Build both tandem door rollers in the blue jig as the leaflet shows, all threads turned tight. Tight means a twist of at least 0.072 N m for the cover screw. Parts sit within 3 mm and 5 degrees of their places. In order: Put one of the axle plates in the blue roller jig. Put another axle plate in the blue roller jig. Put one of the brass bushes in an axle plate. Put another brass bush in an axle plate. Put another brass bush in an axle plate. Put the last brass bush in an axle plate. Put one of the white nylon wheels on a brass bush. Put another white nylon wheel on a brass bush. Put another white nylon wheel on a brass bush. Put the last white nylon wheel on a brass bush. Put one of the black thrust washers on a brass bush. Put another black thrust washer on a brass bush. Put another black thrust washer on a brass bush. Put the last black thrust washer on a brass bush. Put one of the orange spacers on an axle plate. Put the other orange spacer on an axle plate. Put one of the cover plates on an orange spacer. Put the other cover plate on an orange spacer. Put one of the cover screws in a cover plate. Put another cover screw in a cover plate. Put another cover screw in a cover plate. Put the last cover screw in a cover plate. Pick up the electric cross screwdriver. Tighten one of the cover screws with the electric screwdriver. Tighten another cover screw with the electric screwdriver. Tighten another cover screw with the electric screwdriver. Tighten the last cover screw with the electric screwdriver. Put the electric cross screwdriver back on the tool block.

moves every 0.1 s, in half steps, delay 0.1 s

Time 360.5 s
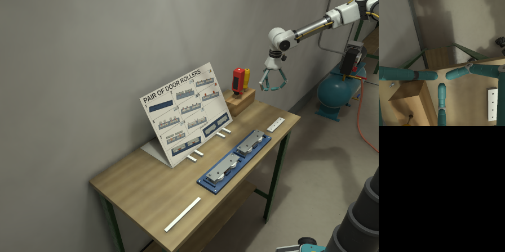C537 R600688574500600499518499402017t500485667i513507668m487508668e680574547

R432500618502474500500
R401500597
R382500574e329502495
R379502537
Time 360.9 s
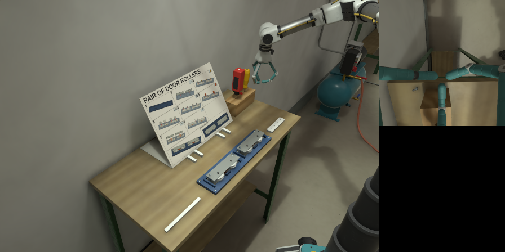C537 R590688592500600499531499405017t500485667i513507668m487508668e666576549

R384500507
R398504477
R417514460
R439526459
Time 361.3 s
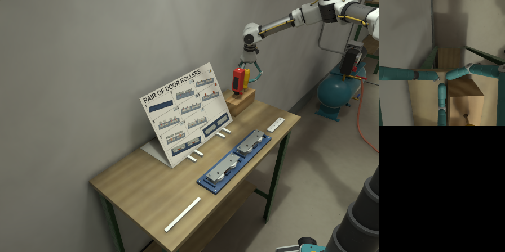C537 R573690594500600499532499405017t500485667i513507668m487508668e644576547

R458532468
R477526478
hold
hold
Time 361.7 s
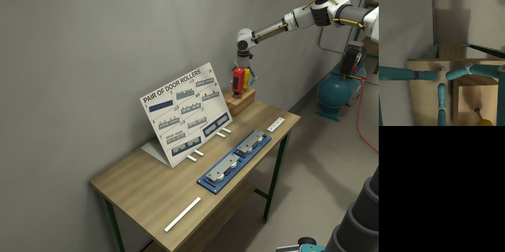C537 R566694590500600500532500405017t500485667i513507668m487508668e636579545

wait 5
R505494497
hold
hold
hold
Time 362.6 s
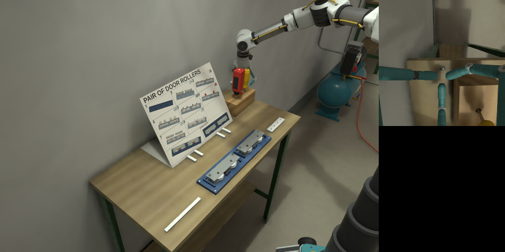C537 R565695590500600500532500405017t500485667i513507668m487508668e636579545

R503510496500504500500
R505528497500508500500
R506544499500514500500
R504552499500514500500
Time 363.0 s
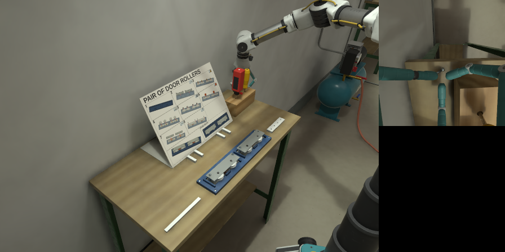C537 R566697590500600500529500404017t500485667i513507668m487508668e635580544

R504548499502512500500
R505538497
R503526496
R505514497e475514490
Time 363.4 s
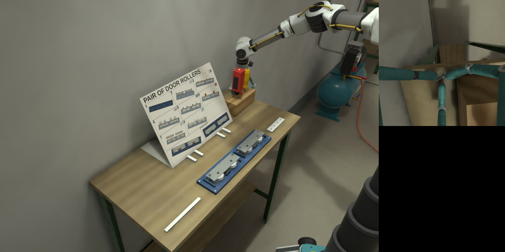C537 R566705590500600500524500403017t500485667i513507668m487508668e632584543

R503506496500500500500e477512491
hold
hold
hold
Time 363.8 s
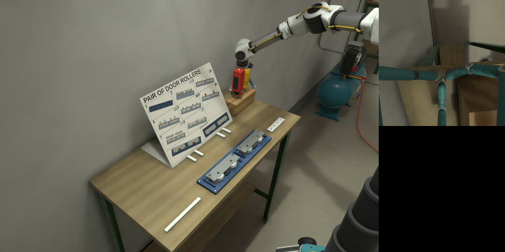C537 R566707590500600500523500403017t500485667i513507668m487508668e630585542

hold
R503498496t500500501
hold
R503502496
hold
R503496496
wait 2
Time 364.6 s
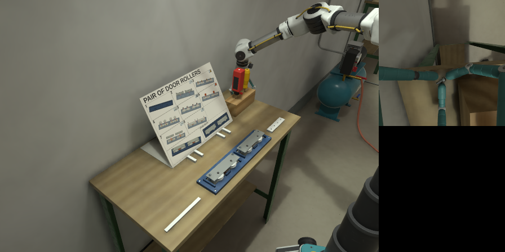C537 R566707590500600500523500403016t500486667i513507668m487508668e630585542

Rt500499501
hold
Rt500498501
Rt500500501i499499500m501499500
Rt500505501i495497500m505497500
R505496497t500505500
Rt500505500i495498500m505498500
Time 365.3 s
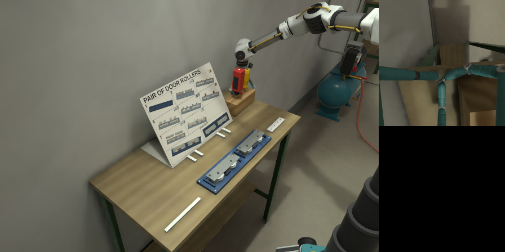C537 R566707590500600500523500403010t500489668i510505668m490506668e630585542

Rt500505500i495498500m505497500
Rt500505500i495497500m501499500
R503498494t500501499i498498498m502499498
Rt500501498i497498497m503498497
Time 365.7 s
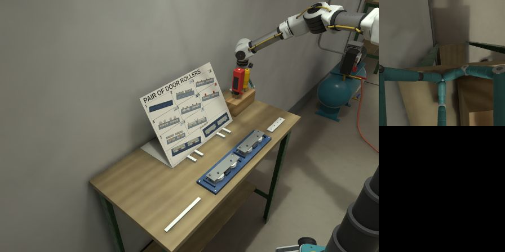C537 R566707590500600500523500403003t500493668i507504669m492505669e630585542

Ri497498496
R503496496i497498498
Rm503499499
hold
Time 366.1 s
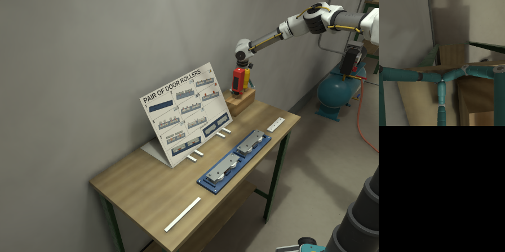C537 R566707590500600500523500403003t500492667i507504668m493504667e630585542

hold
R503484496
R503472496
R505452497
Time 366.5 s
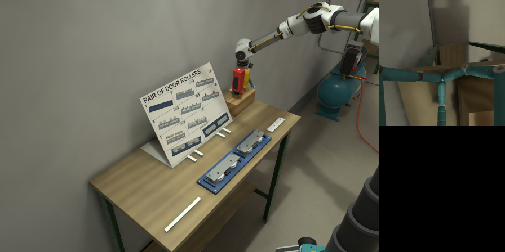C537 R566706590500600500523500403004t500492667i507504668m493504667e630585542

R508438497
R516426504
R527422512
R547432527
